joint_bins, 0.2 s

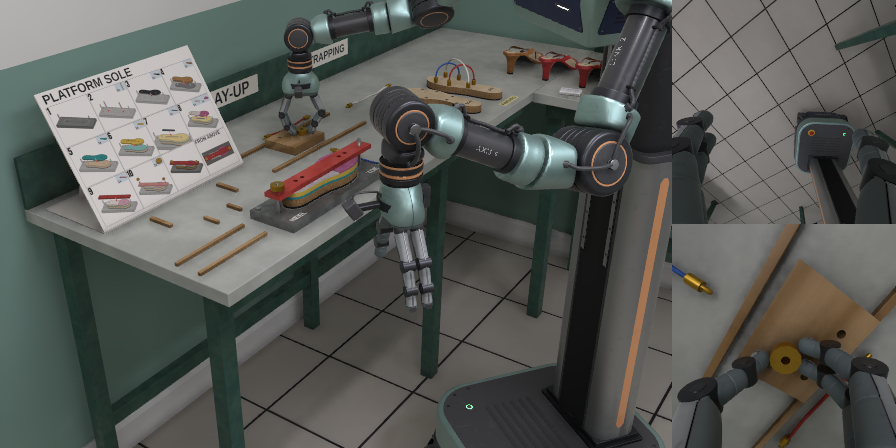R joints 7 47 65 48 -79 -1, 413 -590 840, 0 0 -100, 96 -29 0, 27, tips 0 -23 146, 12 22 146, -12 21 147. L joints 25 16 90 16 -115 90, 528 333 972, 0 0 -100, 0 -100 0, 126, tips 0 75 145, 12 -74 147, -12 -74 147. Torso joints 816. Base. Camera 913 1260 1584, -27 -84 -47, -95 31 -2

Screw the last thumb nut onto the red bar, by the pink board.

128 128 128 128 128 128 34 128 130 128 128 126 128 128 125 128 128 128 128 128 128 128 255 128 128 128 128 128 128 128 128 128 128 128 128 128
